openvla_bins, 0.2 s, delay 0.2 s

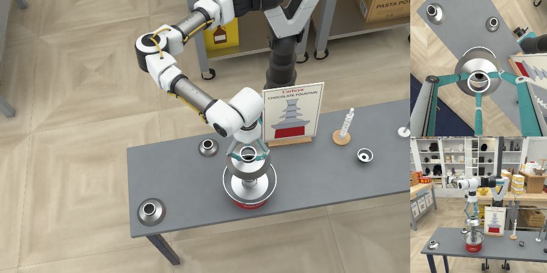R 140 57 1306, 11 48 87, 87 -47 15, 49, tips 0 -30 199, 27 16 199, -27 16 199. Base. Camera 1519, -11 -47 -87

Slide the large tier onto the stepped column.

128 130 131 128 128 128 50 128 128 128 129 129 128 128 128 128 128 128 128
